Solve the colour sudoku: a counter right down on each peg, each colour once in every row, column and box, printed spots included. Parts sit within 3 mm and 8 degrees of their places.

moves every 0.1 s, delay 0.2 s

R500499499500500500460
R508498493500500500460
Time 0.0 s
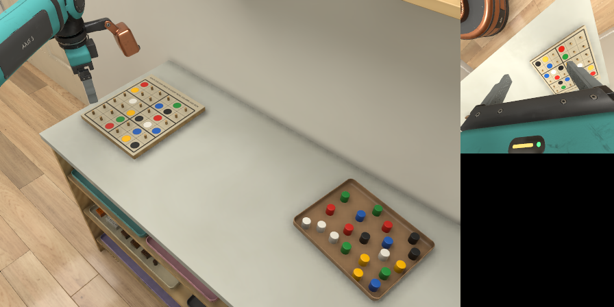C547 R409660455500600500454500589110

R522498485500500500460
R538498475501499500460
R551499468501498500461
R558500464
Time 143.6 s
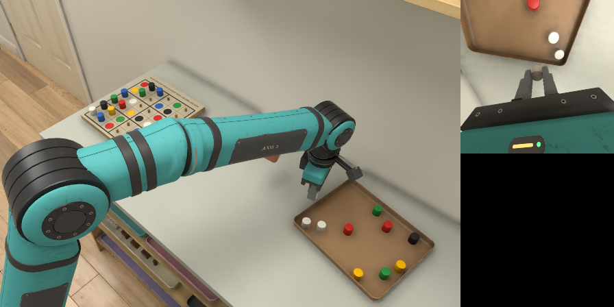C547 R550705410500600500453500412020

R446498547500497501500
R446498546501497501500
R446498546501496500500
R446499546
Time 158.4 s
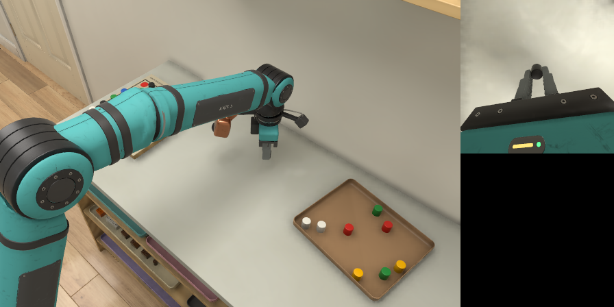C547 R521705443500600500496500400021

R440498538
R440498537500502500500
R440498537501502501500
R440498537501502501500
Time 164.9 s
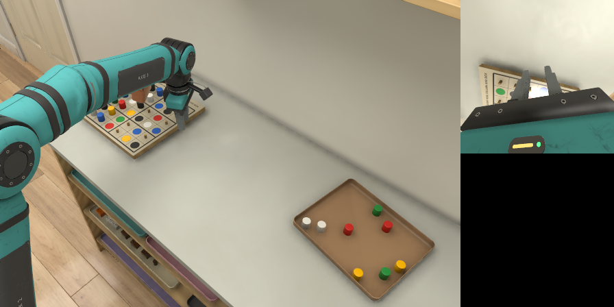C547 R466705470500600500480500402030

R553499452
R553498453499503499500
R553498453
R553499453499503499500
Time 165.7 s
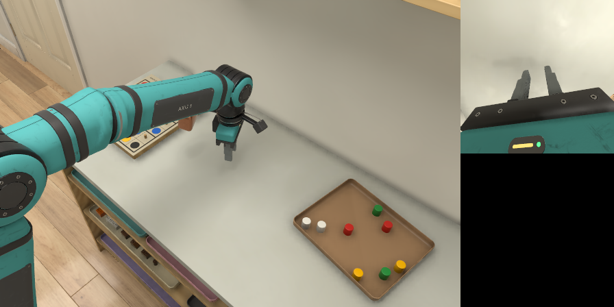C547 R502705440500600500474500403030

R553499453
R553499453499503499500
R553499453
R553499453499503500500
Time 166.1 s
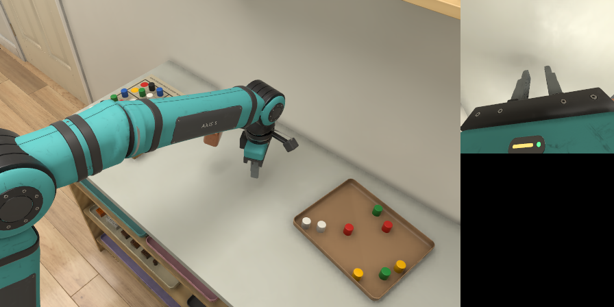C547 R517705426500600501472501404030

R553499452
R553500453500503499500
R553503454
R550508456500503499500
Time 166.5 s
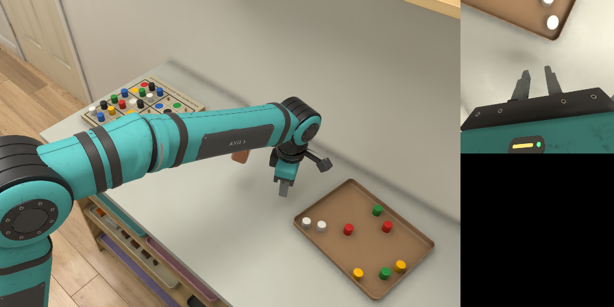C547 R534705411499600500469500405030

R545513460
R534518469500502500500
R523520479
R511515489
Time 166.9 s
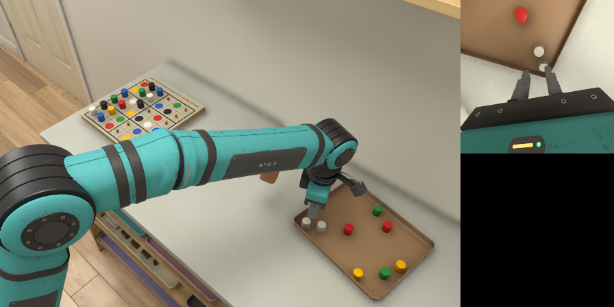C547 R551708397500600501466501406030

R504507495499501499500
hold
R500499500
hold
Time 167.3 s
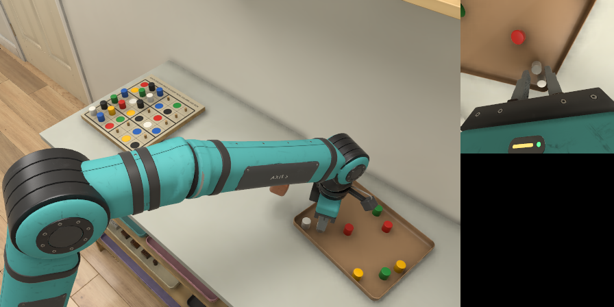C547 R557713392500600500465500406030

hold
hold
R499499500
R499499501
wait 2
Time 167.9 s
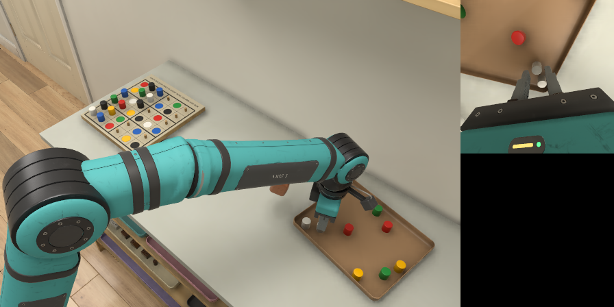C547 R557713392500600500465500406030

hold
R498507500
R498515500
R498519500
R499515500
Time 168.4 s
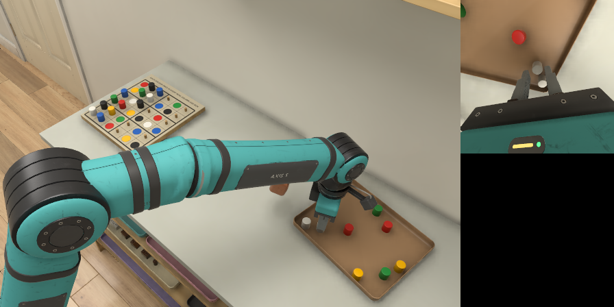C547 R557713392500600500465500406030

R499508499
R499503499
hold
R499499500500500500482
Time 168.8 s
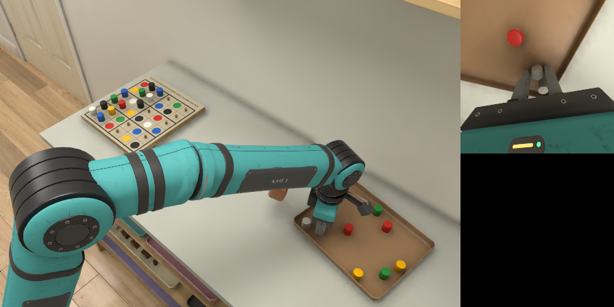C547 R557719392500600500465500406030

hold
hold
hold
hold
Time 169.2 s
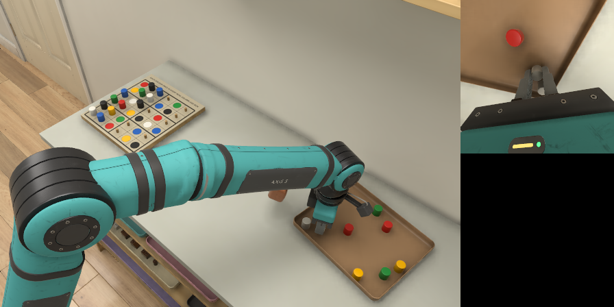C547 R557720392500600500465500406020

hold
R500485499
R497471502
R488460513
R476460526500501500500
R464471539500502500500
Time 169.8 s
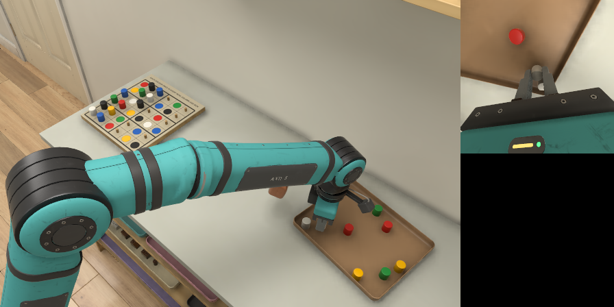C547 R557715393500600500465500406020

R457482547500503500500
R453491551
R452496552501503500500
R452498552501503500500
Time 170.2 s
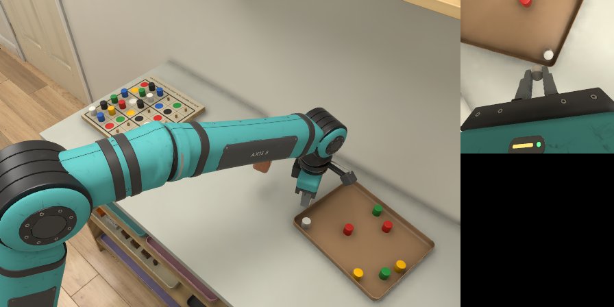C547 R545706405500600499463500407020

R452499552501503500500
R452499553501503501500
R452499553501503501500
R452498552501503501500
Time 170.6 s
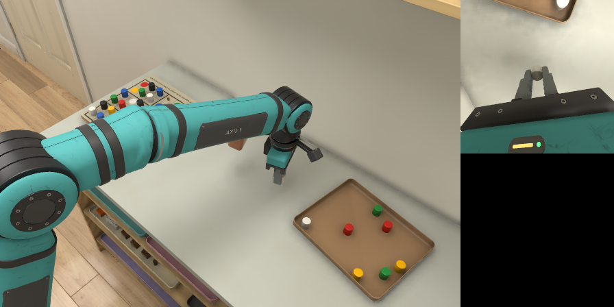C547 R532705420501600500460500408020

R452498552501503500500
R451498552500503500500
R451498552500503500500
R452499552501503500500
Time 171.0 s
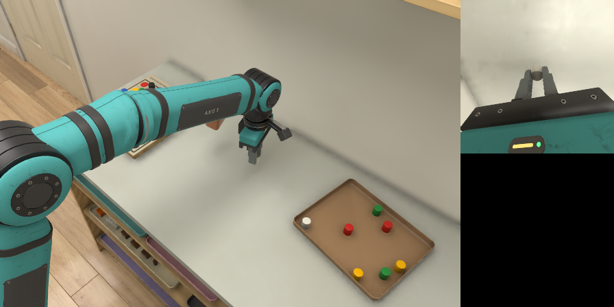C547 R514705440500600500456500410020

R452499552501503501500
R452499552501503501500
R452499552501503501500
R452499552501504500500
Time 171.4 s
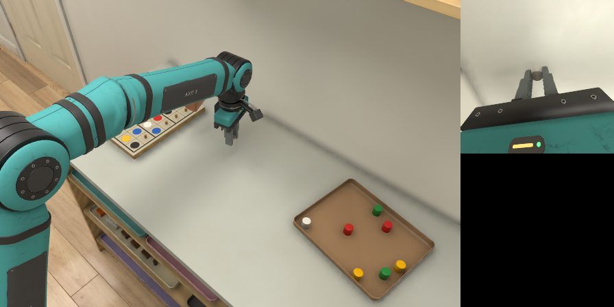C547 R500705455501600500453500412020

R452498552
R452498552500503500500
R452498552500503500500
R452498551500504501500
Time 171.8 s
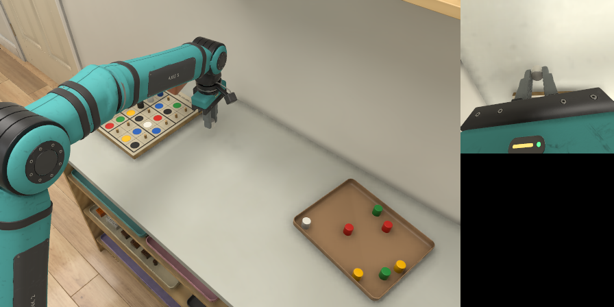C547 R482706475500600500450500414020

R452499552
R452499552501503501500
R452499552501503500500
R454500550501503500500
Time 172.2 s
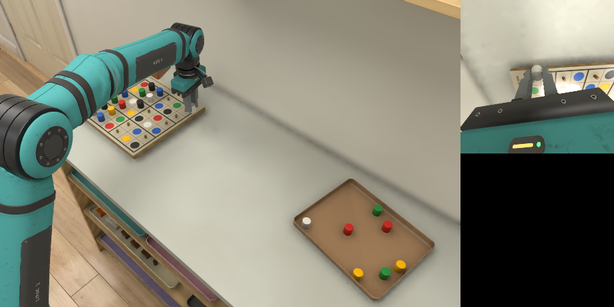C547 R467705492500600499446499416020

R456502546501503500500
R464505539501503500500
R472507529
R483506517
